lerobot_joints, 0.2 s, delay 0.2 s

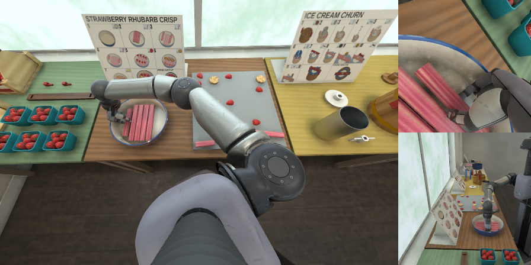R joints 84 -5 83 54 -89 -66 -7, 514 155 24, -16 -34 -93, 38 85 -38, 11, tips 13 23 104, 13 54 106, 6 38 52, -8 37 47. Torso joints 711. Base. Head -26 67. Camera 104 -26 579, 35 -17 -92, -44 -90 0
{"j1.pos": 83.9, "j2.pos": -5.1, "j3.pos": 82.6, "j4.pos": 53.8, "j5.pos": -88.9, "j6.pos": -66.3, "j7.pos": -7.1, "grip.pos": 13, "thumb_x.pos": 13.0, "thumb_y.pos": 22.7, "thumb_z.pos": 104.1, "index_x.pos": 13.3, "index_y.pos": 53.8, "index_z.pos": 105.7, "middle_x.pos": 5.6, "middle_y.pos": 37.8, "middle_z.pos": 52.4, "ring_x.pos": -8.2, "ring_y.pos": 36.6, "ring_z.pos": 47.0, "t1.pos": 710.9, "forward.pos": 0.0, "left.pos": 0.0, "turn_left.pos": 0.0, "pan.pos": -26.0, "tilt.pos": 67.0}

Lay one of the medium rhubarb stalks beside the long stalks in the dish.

{"j1.pos": 84.6, "j2.pos": -4.8, "j3.pos": 82.7, "j4.pos": 54.4, "j5.pos": -88.6, "j6.pos": -66.6, "j7.pos": -6.9, "grip.pos": 13, "thumb_x.pos": 13.0, "thumb_y.pos": 21.6, "thumb_z.pos": 104.1, "index_x.pos": 13.2, "index_y.pos": 54.8, "index_z.pos": 105.6, "middle_x.pos": 5.6, "middle_y.pos": 37.8, "middle_z.pos": 52.4, "ring_x.pos": -8.2, "ring_y.pos": 36.2, "ring_z.pos": 47.0, "t1.pos": 710.9, "forward.pos": -0.1, "left.pos": 0.0, "turn_left.pos": 0.0, "pan.pos": -26.0, "tilt.pos": 66.8}
